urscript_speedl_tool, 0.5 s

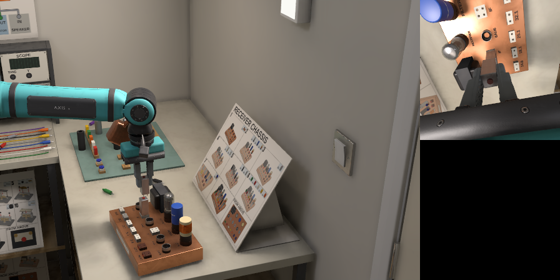R -180 786 1414, 0 100 1, -92 0 -39, 21. Base. Camera 948, 0 42 91, 100 0 0

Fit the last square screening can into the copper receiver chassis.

speedl(in_tool([0.110, 0.001, 0.109, 0.00, -0.01, -0.03]), a=5)
rq_move(255)
set_base([0.000, 0.000, 0.000])
